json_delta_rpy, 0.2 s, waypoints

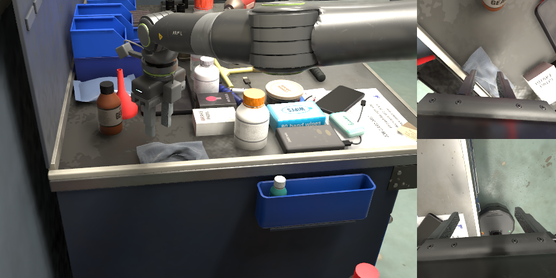R 596 65 992, 0 0 -100, 0 -100 0, 110. L 317 756 972, 5 5 -100, 70 -71 0, 39. Camera -534 794 1496, 82 -14 -55, -15 -99 3

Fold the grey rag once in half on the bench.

{"right": {"position": {"x": 0.1, "y": 0.3, "z": -0.2}, "rotation": {"roll": 0.1, "pitch": -0.1, "yaw": 0.0}}, "left": {"position": {"x": 7.6, "y": -9.3, "z": 7.2}, "rotation": {"roll": -0.4, "pitch": 0.5, "yaw": 15.0}, "grip": 0.50}}
